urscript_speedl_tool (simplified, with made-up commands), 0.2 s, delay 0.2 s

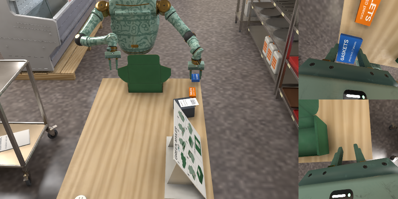R -303 1057 1883, 1 87 -50, -100 -2 -5, 34. L 286 1121 1823, 0 100 0, -100 0 7, 56. Base. Camera 1176, -2 58 81, 100 4 0

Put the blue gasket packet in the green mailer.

right: speedl(in_tool([0.000, 0.000, 0.000, 0.00, 0.00, 0.00]), a=5)
right: rq_move(176)
left: speedl(in_tool([-0.004, 0.001, -0.002, 0.00, 0.00, 0.00]), a=5)
left: rq_move(147)
set_base([0.000, 0.000, 0.00])
